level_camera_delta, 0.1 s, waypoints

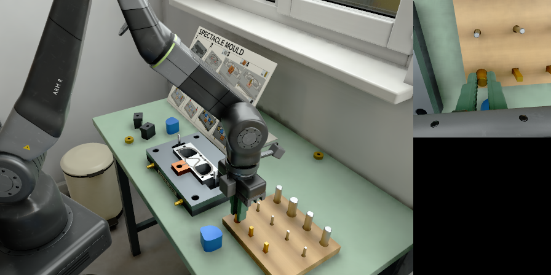R 72 572 550, 0 100 0, 52 0 -85, 13. Camera 611, 0 56 83, 100 0 0

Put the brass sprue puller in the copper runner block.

R500490500500501500487
